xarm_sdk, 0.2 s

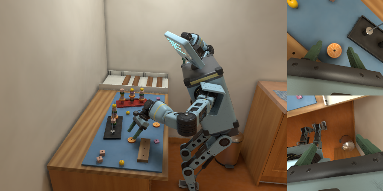R 157 -396 1195, 0 0 -100, 1 -100 0, 110. L 496 378 950, 52 31 -80, 52 -86 1, 70. Base. Camera 338 1462 1761, 8 -89 -45, -99 -10 2
right.set_servo_cartesian([157.1, -395.7, 1195.1, 180.0, -0.1, 0.3])
right.set_gripper_position(850)
left.set_servo_cartesian([496.4, 378.4, 949.9, 179.4, -37.2, 31.5])
left.set_gripper_position(540)
base.move(0.0, 0.0, 0.0)

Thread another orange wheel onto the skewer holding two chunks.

right.set_servo_cartesian([157.4, -395.8, 1195.1, 179.9, -0.1, 0.3])
left.set_servo_cartesian([497.0, 377.8, 947.4, 179.4, -37.1, 31.4])
base.move(-0.1, 0.0, 0.0)
